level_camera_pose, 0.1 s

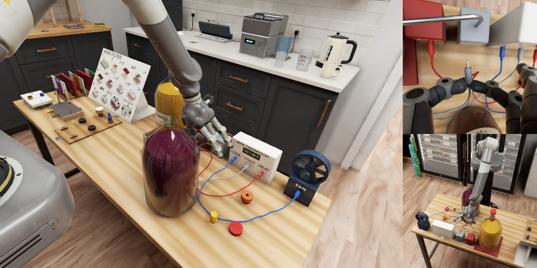R 43 503 690, 28 96 1, 74 -21 -63, 4, tips 0 -17 158, 30 95 177, 0 11 160, -30 94 176. Base. Camera 610, 3 56 83, 100 -6 0
R511626422528596501574479437004t500500500i500500500m500500500r500500500 B500500500

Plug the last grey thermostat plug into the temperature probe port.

R513631423534594495567472431000t500508495m500487492
